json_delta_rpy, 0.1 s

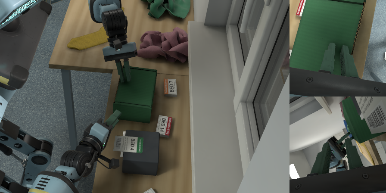R 436 -58 128, 44 90 -6, -20 3 -98, 28. L 453 157 99, 26 -51 -82, -95 2 -31, 12. Base. Camera 499 -869 1070, 2 70 -72, 100 4 6

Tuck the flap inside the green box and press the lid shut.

{"right": {"position": {"x": -2.5, "y": -21.0, "z": -0.2}, "rotation": {"roll": -0.5, "pitch": -1.9, "yaw": 1.3}}}
